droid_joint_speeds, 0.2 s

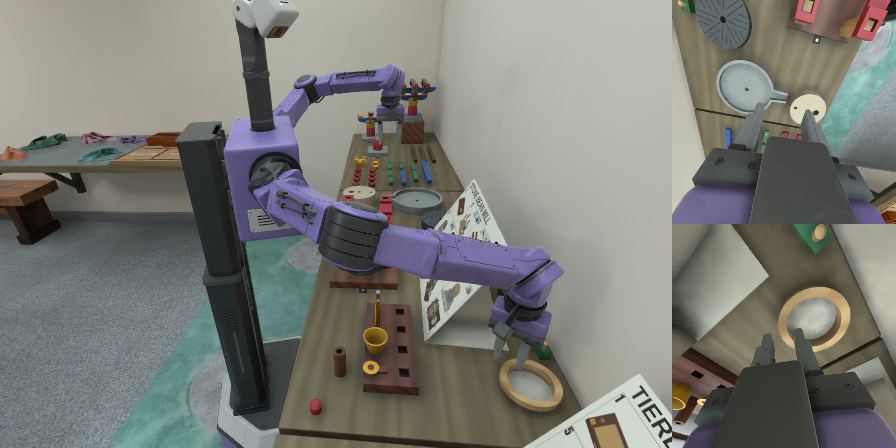R joints 115 72 44 80 -55 -82 -17, 503 -529 844, -1 0 -100, 69 -72 0, 31. L joints 129 55 67 101 -28 -117 -23, 500 263 1082, 0 0 -100, -97 25 0, 54. Torso joints 725. Base. Camera 93 -964 1434, 14 87 -47, 98 -18 -4

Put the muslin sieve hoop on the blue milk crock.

[-0.04, -0.03, -0.02, -0.03, 0.00, 0.06, -0.03, 0.67, 0.00, 0.00, 0.00, -0.01, 0.00, 0.00, 0.00, 0.43, 0.000, 0.000, 0.000, 0.00]
